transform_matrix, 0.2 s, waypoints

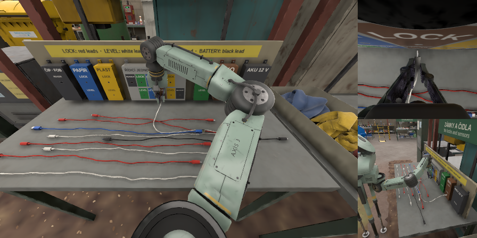R 779 95 66, 22 1 -98, 2 -100 0, 12. Base. Head 0 42. Camera 240 0 407, 74 0 -67, 0 -100 0
matrix: 0.976 0.022 0.217 0.779 0.021 -1.000 0.007 0.095 0.217 -0.002 -0.976 0.066; gripper: 0.012
base: 0.000 0.000 0.000
head: 0.001 0.732

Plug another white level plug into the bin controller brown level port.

matrix: 0.976 0.022 0.217 0.782 0.021 -1.000 0.007 0.095 0.217 -0.002 -0.976 0.067; gripper: 0.000
